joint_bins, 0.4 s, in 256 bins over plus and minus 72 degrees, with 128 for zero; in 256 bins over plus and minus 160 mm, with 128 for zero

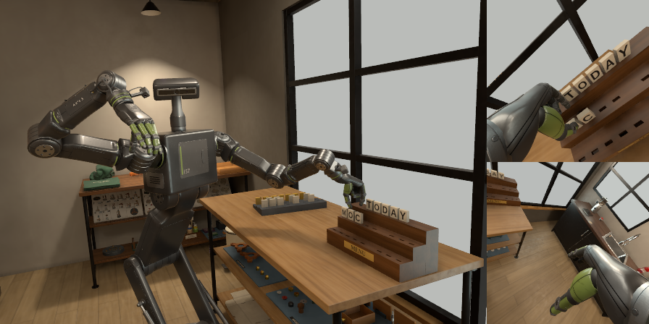R joints 44 110 0 118 112 -87 27, 304 -388 465, 0 0 -100, 100 0 0, 96, tips 15 -12 123, 21 106 124, 4 106 125, -13 107 122, -28 104 102. L joints 57 18 -30 66 -3 -96 64, 657 311 174, 7 8 -99, -58 -81 -10, 19, tips 15 -23 125, 15 -71 126, 6 -43 72, -10 -40 65, -21 -39 59. Torso joints 453. Base. Camera 1147 -1007 566, -61 78 -15, 79 61 -6

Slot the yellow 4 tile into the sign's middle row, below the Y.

128 128 128 128 128 128 128 255 128 128 128 128 128 128 128 128 128 128 128 128 128 128 128 107 153 136 169 150 128 111 49 128 128 128 128 128 128 128 128 129 128 128 128 128 128 128 127 128 128 128
